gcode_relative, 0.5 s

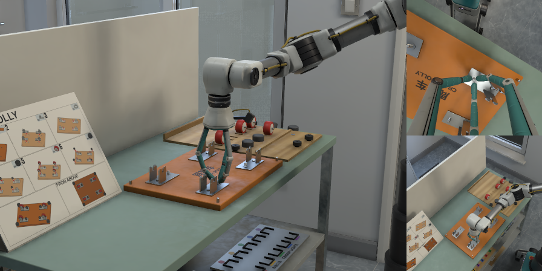R 544 190 41, 0 0 -100, 26 97 0, 11, tips 0 -13 199, 10 6 199, -10 6 199. Base. Camera 166 1818 636, 24 -93 -27, -97 -25 0

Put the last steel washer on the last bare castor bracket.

G91 G1 X-1.7 Y-9.1 Z31.2 A0.0 B0.0 C0.5 S17.8
